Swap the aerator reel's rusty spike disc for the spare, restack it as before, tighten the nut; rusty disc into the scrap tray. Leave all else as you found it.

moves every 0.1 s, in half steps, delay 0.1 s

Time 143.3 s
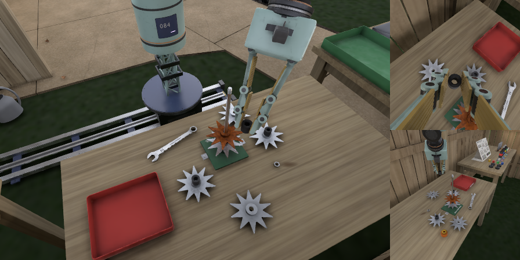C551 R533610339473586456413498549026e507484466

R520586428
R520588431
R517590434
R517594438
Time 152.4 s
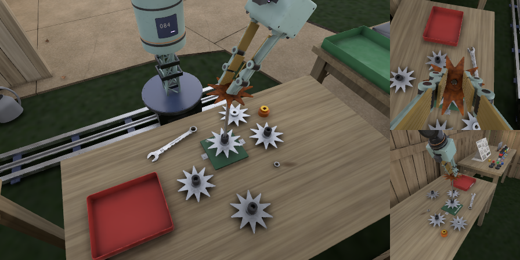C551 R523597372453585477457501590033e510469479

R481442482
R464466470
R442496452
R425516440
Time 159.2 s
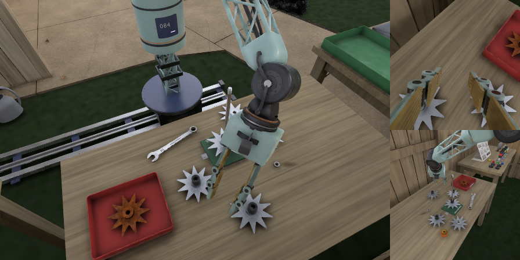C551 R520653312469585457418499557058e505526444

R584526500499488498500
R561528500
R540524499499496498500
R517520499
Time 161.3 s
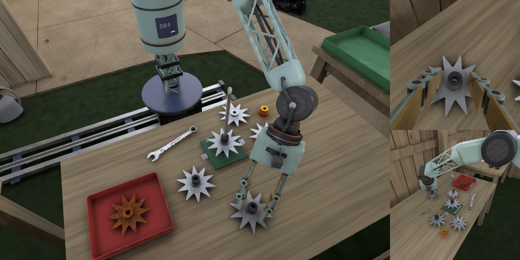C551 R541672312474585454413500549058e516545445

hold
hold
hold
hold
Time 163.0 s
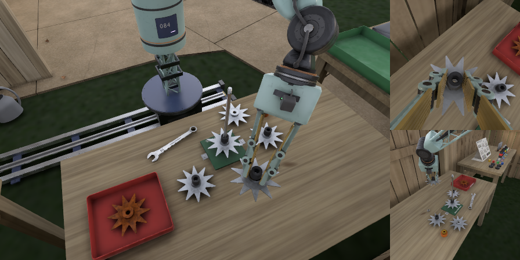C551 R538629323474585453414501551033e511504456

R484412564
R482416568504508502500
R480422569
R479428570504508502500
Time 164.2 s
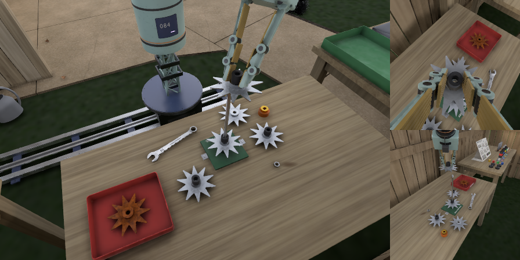C551 R525586367469584456419502559033e500452492

R494518528
R495526517
R498522507
R500514503
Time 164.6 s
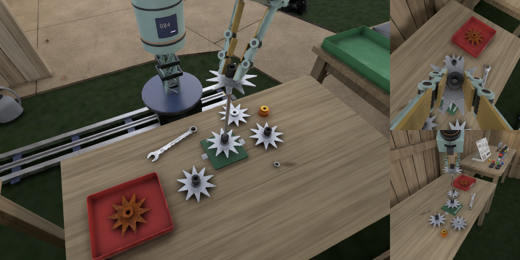C551 R523590372468585458420500560033e500452492

hold
hold
hold
hold
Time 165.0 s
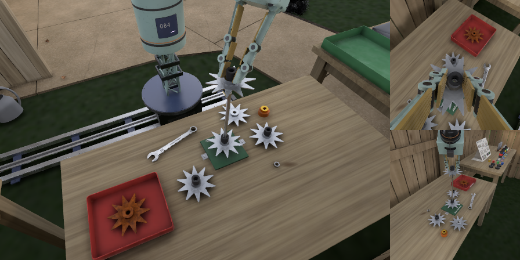C551 R523591372468585458420500560033e500452492

R500510500
R501518502
R500524500
R500524503500498500500
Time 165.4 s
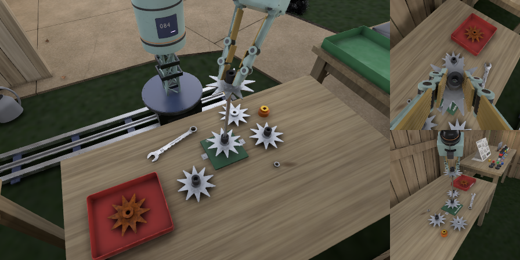C551 R523594372468585458420500560033e501453491

R500528500
R500528500
R500528500500498500500
R500530500
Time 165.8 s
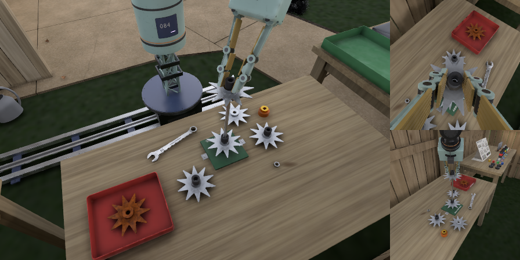C551 R523601373469585458419500559033e502456488

R500548500500498500500
R500572500500496500500
R500592500
R501598502499494498500
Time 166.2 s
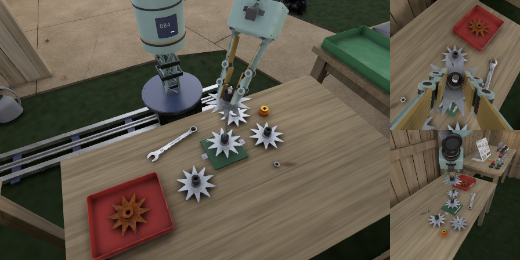C551 R523613372469585457418500558033e504460485

R501602502499494498500
R498602501500494500500
R500596500500494500500
R500588503502494499500
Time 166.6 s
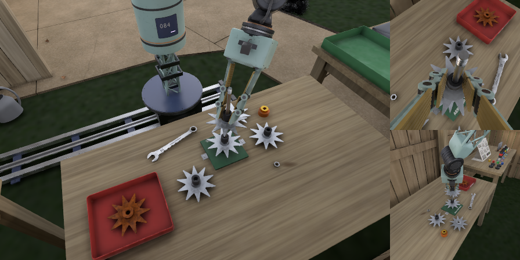C551 R523635372470585456416499555033e509471477

R500568503
R500550500
R500532500499498498500
R500520500
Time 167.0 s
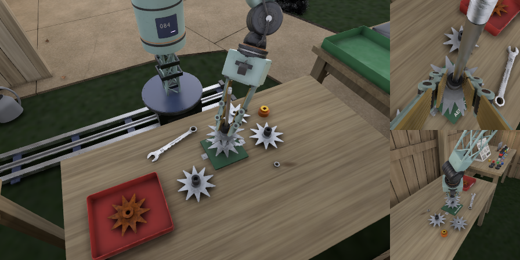C551 R523649372472585455415500553033e512481471

hold
hold
hold
R498502501500500500525
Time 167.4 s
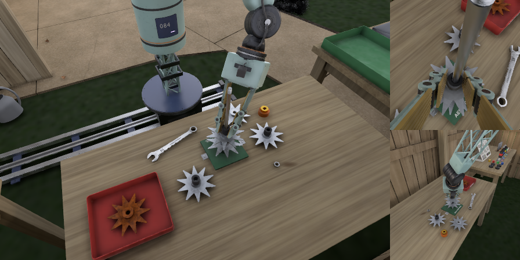C551 R523651373473585455415500552033e512482470

hold
R500502500
hold
hold
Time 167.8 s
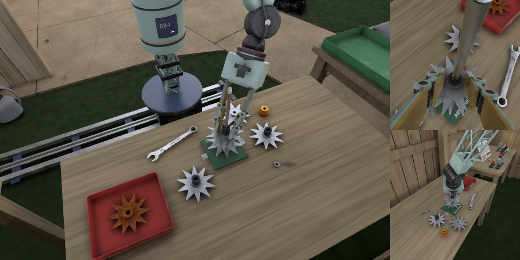C551 R523651373472585454415500552057e512482470

hold
hold
hold
R500484500
R499464498502500499500
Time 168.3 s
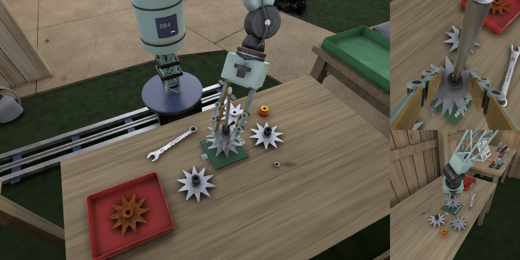C551 R523651373472585455415500552058e512482470

R490442487506500498500
R479432473511500494500
R469442458517500489500
R463458450520500487500
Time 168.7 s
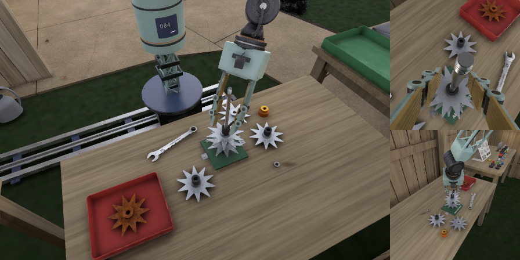C551 R520638369475588459415500552058e507476472

R459476441522500486500
R451486434523500484500
R446496425523500484500
R443518420526500482500
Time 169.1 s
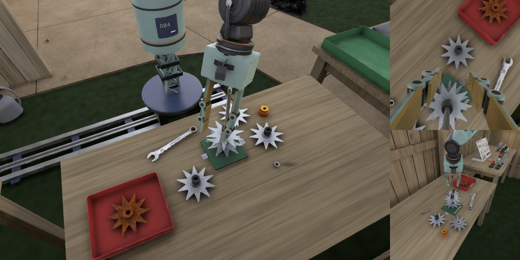C551 R509633354485596477415499553058e490480461

R441534422528500481500
R445554426524498481500
R456568441520498484500
R471578459513500487500
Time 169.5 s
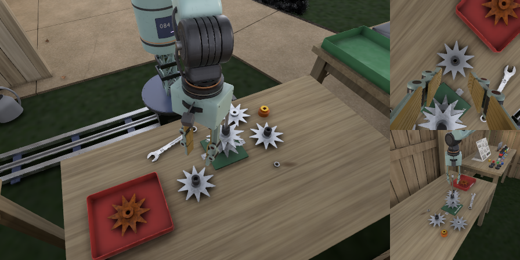C551 R499642339497600497415499552058e477504443

R483588478505500493500
R492580493
R499562498
R499540498
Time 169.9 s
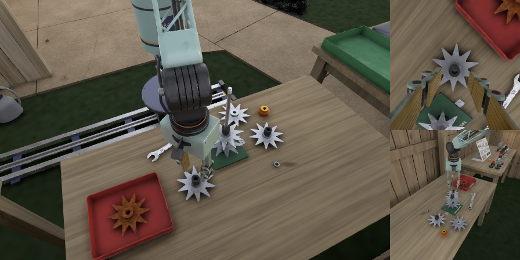C551 R496659336500600501414500552058e475519437

R498522501
R498510501
hold
hold
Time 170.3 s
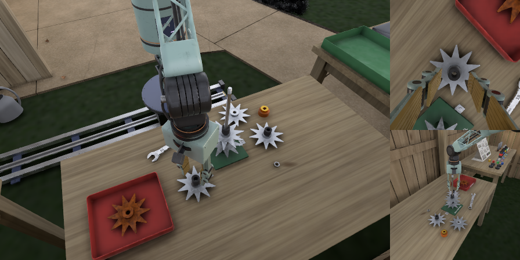C551 R496662336500600500414500552058e475520437

R502514499
R500528497
R500546497
R500548500
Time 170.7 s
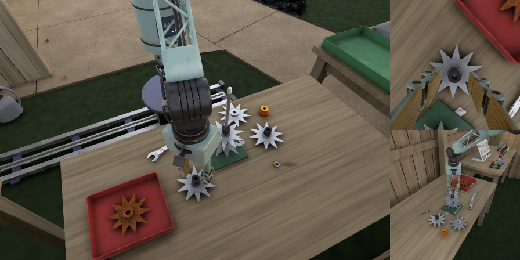C551 R496667335500600500414500552058e475524436

R500542500
R500526500
hold
hold
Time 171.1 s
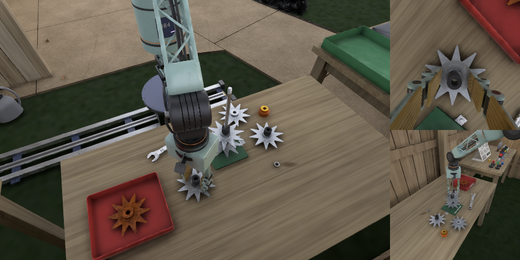C551 R496673335500600500414500552058e475528435

R500500500
R500500500502500499466
hold
hold
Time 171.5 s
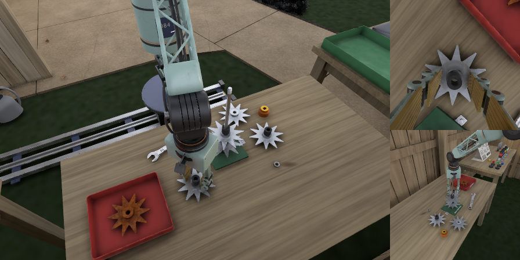C551 R496673335500600501414500552053e475528434

hold
hold
hold
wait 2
R500490500
